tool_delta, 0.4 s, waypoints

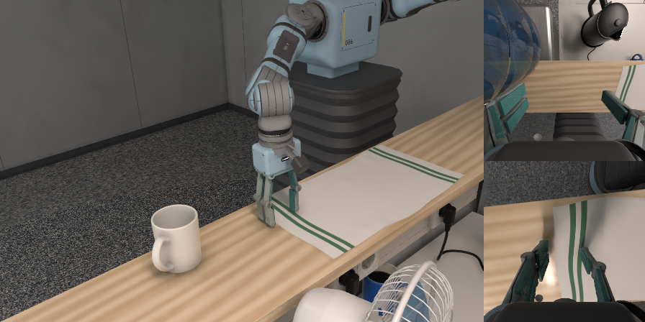R 49 487 769, 3 100 -2, 85 -2 53, 56. L 672 287 1066, 0 100 0, -79 0 -62, 120. Camera 511, -3 44 90, 100 6 0

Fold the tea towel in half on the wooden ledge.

R501499514501499500500 L497496499500500500500
